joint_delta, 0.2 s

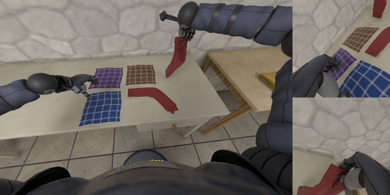R joints 113 37 -109 88 53 -77 87, 694 -261 1121, 26 -15 -95, 82 -48 30, 0, tips 16 47 121, 22 59 126, 4 56 125, -13 52 122, -28 54 109. L joints 78 77 -85 126 56 -48 41, 497 262 972, 13 -5 -99, -93 34 -14, 69, tips 15 -4 124, 21 -89 125, 4 -89 125, -12 -89 122, -27 -90 109. Torso joints 693. Base. Head -5 55. Camera 122 -7 1394, 57 -5 -82, -9 -100 0

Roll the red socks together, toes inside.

R539520507524515543441500t503524486i497480492m501492496r500500500l500500500 L500500500500500499500501t500500500i500500500m500500500r500500500l500499500 B500500500
